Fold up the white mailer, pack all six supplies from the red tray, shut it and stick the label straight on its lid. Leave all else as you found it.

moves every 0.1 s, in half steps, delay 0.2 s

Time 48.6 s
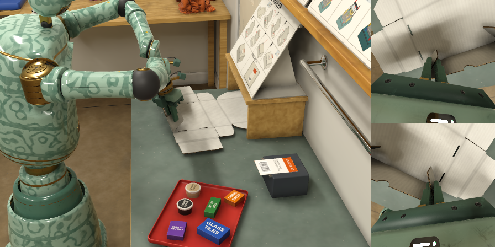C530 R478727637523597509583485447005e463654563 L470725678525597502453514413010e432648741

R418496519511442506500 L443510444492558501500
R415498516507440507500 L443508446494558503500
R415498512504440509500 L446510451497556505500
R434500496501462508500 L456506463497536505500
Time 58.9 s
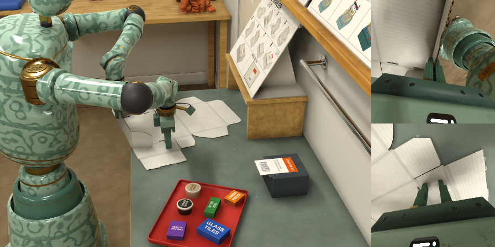C530 R475737611500600500511500401027e458656547 L428729652500600500406500466003e442653720

L500502500500500500500
R500500498500500500491
R498480498
R498454502502500500489
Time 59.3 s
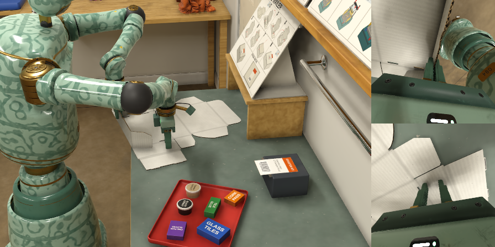C530 R475737611500600500511500401018e458655547 L428729652500600500406500465002e442653720

R496426499
R489416494500504500495
R466428482498514500500 L500502500500502500500
R441448468498524502500 L505502503500504500500
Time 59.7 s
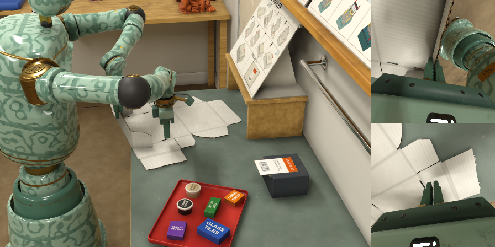C530 R474724610500600501510501400000e456647544 L428729652500600500406500465002e442653720

R427464461498530502500 L509502506500508500500
R423474460498532502500 L512500508500510500500
R432482464500528500500 L516500511500512500500
R446488472500522500500 L519502513500514500500
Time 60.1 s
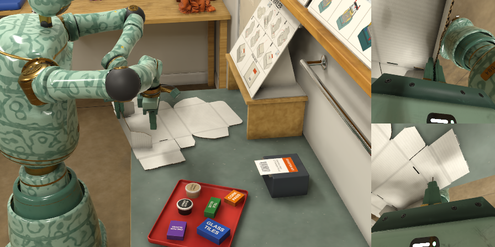C530 R459715603500600500489500401000e450639535 L430729653500600500405500470002e442654722

R468494484498514502500 L521502514500514500500
L521502514500514498500
L521502512500512498500
L518502509500510498500
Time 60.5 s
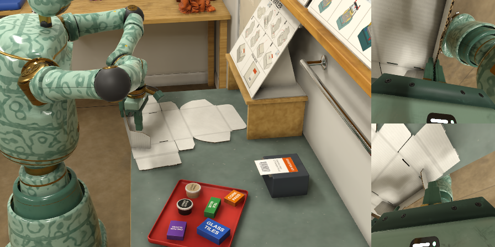C530 R452713599500600500478500402000e446637531 L434729656499600500402499480002e440655725

L511502506500508498500
L507502505500506498500
L505502503
hold
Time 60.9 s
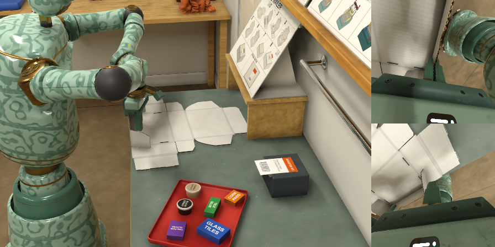C530 R452713599500600500478500402000e446637531 L436729657500600500401500486002e440655727

hold
R497520505500498500500 L500502502500500500500
R495542507
R497556505
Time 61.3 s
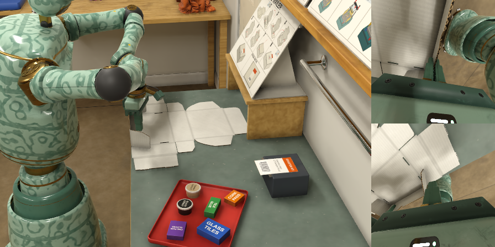C530 R452715600500600500479500402000e447638532 L436729657500600500401500487002e440655727

R499556504500496500500
R506540509502486500500 L500502500
R512520518502478500500
R513506524500470498500
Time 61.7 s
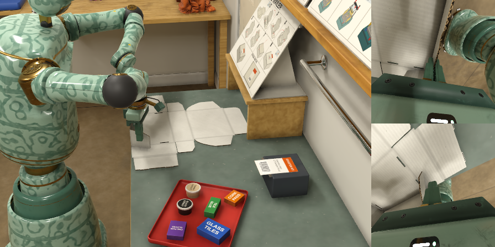C530 R452726601499600500484500401000e450645534 L436729657500600500401500487002e440655727

R511500528502466498500
R508498529504466499500
R505498528508468500500
R501500528510468500500
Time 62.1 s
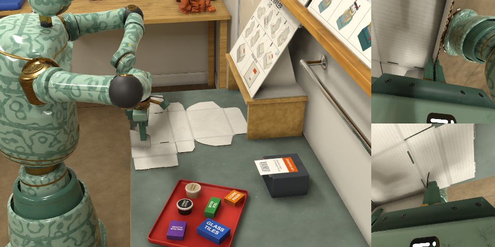C530 R455726607500600501508501400000e454647539 L436729657500600500401500487002e440655727

R499500529510468498500
R493498530510468498500
R489498529512468498500
R487498527512468498500
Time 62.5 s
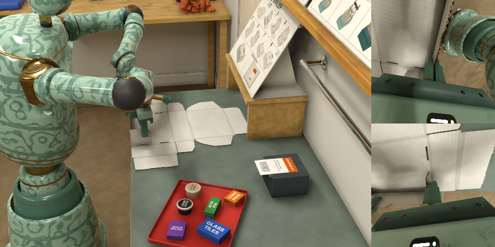C530 R455727613499600508532508405000e455650541 L437729657500600500401500487002e440655727

R484500525509466496500
R482500522507466497500
R477500521506468497500
R479498516503474495500
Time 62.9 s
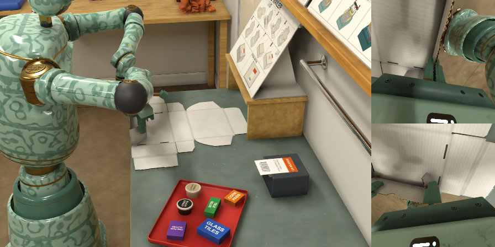C530 R452727618498599515555513417000e455653542 L436729657500600500401500487002e440655727

R482498512501478496500
hold
R500500500500502500500
R519500484497528505500
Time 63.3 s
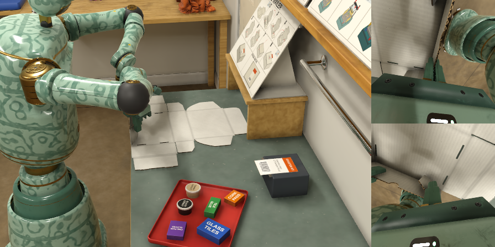C530 R448726621498599516567513427000e456653544 L436729657500600500401500487002e440655727

R536500467493554507500
R534500453487566508500
R522500445481568506500
R507500442480568504500
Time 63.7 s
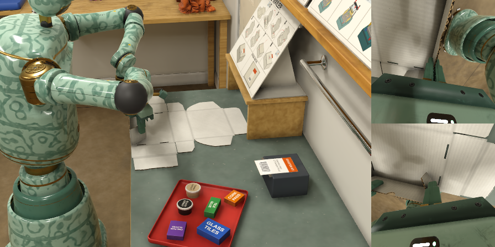C530 R454727615498599511539511409000e455651540 L437729657500600500401500487002e440655727

R496500446484562501500
R496500466492538500500
hold
hold
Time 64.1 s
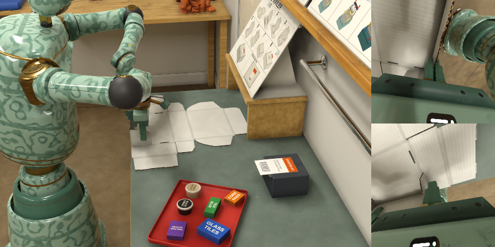C530 R454727604500600501498501400000e452646537 L437729657500600500401500487002e440655727

hold
hold
L500500500
hold
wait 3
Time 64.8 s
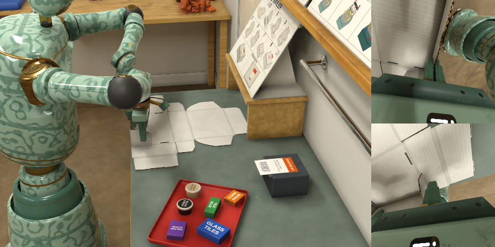C530 R454727604500600500497500400000e452646537 L437729657500600500401500487002e440655727

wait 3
L500500500500500500533
hold
hold
L498498500
hold
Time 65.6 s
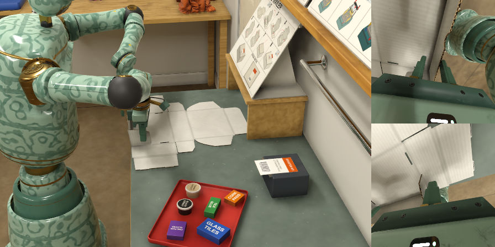C530 R454727604500600500497500400000e452646537 L437729657500600500401500487035e440655727

L498474500
L498436500500500500497
R507498497 L506422511500490500500
R523500492500498500500 L520432529500474500493
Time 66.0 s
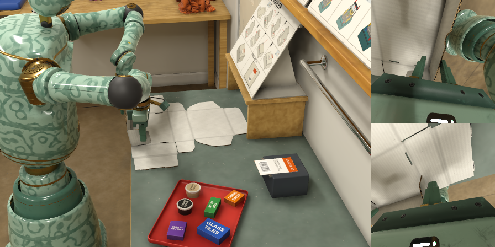C530 R454727604500600500497500400000e452646537 L437723657500600500401500487032e439650728

R540502486500494500500 L536458548500456500500
R554502484500492500500 L546484563500440500494
R559502481500492500500 L552498570500432502500
R559502481500494498500 L554502573500432500494
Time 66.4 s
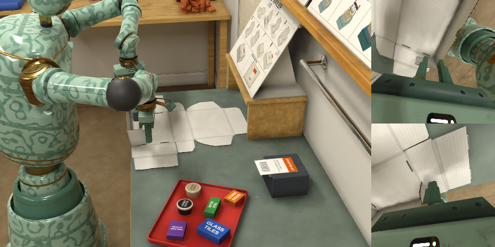C530 R462727601499600501501501400000e451648535 L444713667500600500410500457019e433641737

R559502481500494498500 L554502573500432500500
R561500480500492498500 L553502574500432500495
R561502480500492498500 L556510569500432500500
R559502479500492498500 L560524560500432500500
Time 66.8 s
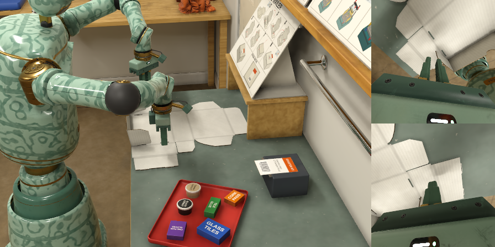C530 R476727597500600500507500400000e451649534 L455714683500600500443499418007e425641746

R554502482500494500500 L563540551500434500500
R544500486500494500500 L565550545502436500493
R529500491 L560550536502444498500
L548544528500456498500
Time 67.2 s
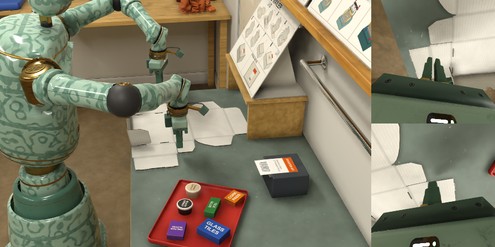C530 R487728593499600500512501401000e452651535 L469722695499600500490500401000e425644748

L530528517500472498500
L512510508
L502500500
hold
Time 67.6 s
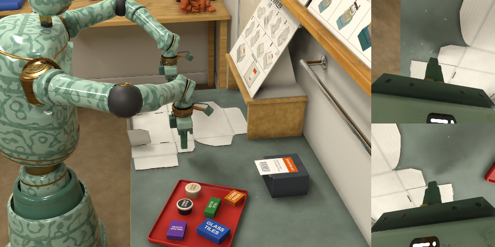C530 R489728593499600500513500401000e452652535 L476729699500600500513500401000e427648746

hold
L498500500500500500500
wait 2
R498498500
hold
